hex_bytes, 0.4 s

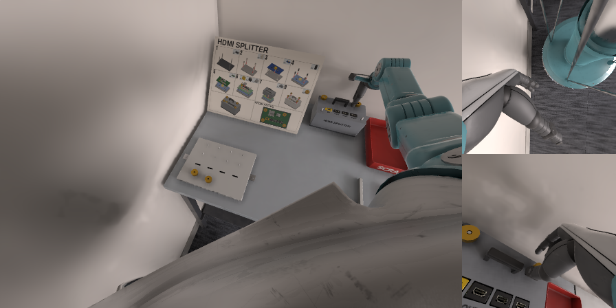R 515 528 605, -1 100 -1, 49 2 87, 21, tips 16 21 125, 16 69 126, 6 44 74. L -208 836 -229, 31 70 -64, 28 -71 -65, 96, tips 15 12 123, 21 -106 124, 4 -106 125. Base. Head -26 57. Camera 1480, 0 84 54, 100 0 0

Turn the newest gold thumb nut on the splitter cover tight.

7776E1807800800800D3F7EC7FC8007F4804800800800800800800800800800800000800800800800800800800800800800801803800800
